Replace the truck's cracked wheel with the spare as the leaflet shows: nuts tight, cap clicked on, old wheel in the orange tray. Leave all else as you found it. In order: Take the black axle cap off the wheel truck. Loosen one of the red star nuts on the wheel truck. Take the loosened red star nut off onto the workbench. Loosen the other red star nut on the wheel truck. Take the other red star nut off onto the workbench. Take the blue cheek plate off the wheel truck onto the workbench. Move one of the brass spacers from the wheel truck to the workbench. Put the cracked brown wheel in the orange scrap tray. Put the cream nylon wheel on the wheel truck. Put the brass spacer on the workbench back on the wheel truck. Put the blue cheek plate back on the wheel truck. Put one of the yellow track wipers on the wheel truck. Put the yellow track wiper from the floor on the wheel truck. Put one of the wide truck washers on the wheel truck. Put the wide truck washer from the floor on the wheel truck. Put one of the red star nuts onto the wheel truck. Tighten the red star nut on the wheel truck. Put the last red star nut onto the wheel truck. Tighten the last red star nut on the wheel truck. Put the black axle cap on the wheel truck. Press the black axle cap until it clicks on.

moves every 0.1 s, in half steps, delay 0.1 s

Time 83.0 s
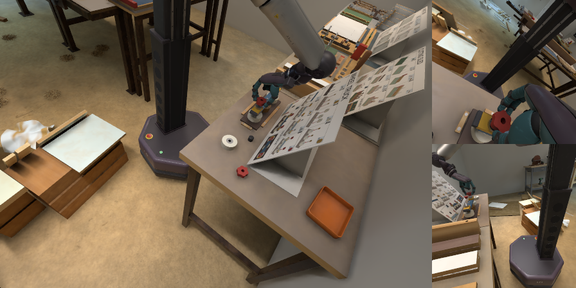C552 R563622400500600500428500570030t515523624i524568625m506569625r490543556l478541551e514522395

R500496502
R500490502
R498482502
R498468502
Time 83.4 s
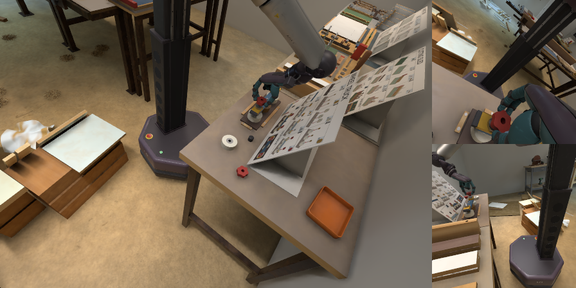C552 R563622401500600500428500570030t515523624i524568625m506569625r490543556l478541551e514522395

R498458500500502500500
R495460495500528500500
R488472488500560500500e445494488
R470488469500596500500e408506482
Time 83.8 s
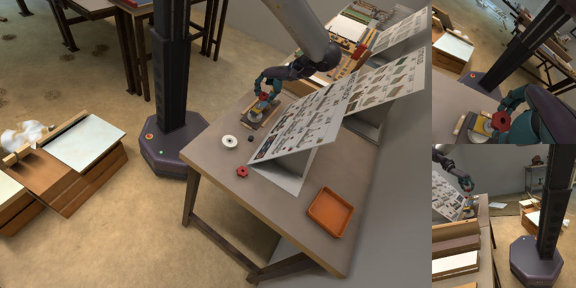C552 R563616400500600500434500575030t515523624i524568625m506569625r490543556l478541551e512518395

R451500448500618500500e377514482
R432514425500630500500e352518491
R416528409500634500500
R407540400500630498500
